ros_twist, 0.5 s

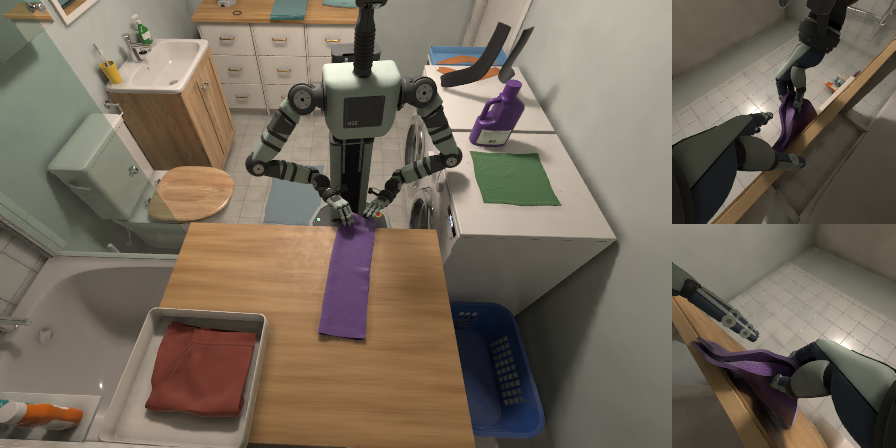R 405 -77 863, 71 32 -63, 57 25 78, 0, tips 14 35 105, 17 49 106, 5 47 106, -10 40 103. L 363 7 804, 67 -50 -55, -44 33 -83, 79, tips 17 -28 107, 21 -116 87, 3 -124 91, -14 -118 86. Base. Camera 1093 -201 1821, -58 6 -81, 10 99 0

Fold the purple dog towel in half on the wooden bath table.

right_twist: {linear: {x: 0.000, y: 0.000, z: 0.000}, angular: {x: 0.00, y: 0.00, z: 0.00}}
right_gripper: {position: 0.000}
right_thumb: {thumb_x: 0.000, thumb_y: 0.000, thumb_z: 0.000}
right_index: {index_x: 0.000, index_y: 0.000, index_z: 0.000}
right_middle: {middle_x: 0.000, middle_y: 0.000, middle_z: 0.000}
right_ring: {ring_x: 0.000, ring_y: 0.000, ring_z: 0.000}
left_twist: {linear: {x: 0.025, y: 0.005, z: -0.002}, angular: {x: 0.00, y: 0.00, z: 0.00}}
left_gripper: {position: 0.080}
left_thumb: {thumb_x: 0.000, thumb_y: 0.000, thumb_z: 0.000}
left_index: {index_x: 0.000, index_y: 0.000, index_z: 0.000}
left_middle: {middle_x: 0.000, middle_y: 0.000, middle_z: 0.000}
left_ring: {ring_x: 0.000, ring_y: 0.000, ring_z: 0.000}
cmd_vel: {linear: {x: 0.000, y: 0.000}, angular: {z: 0.000}}
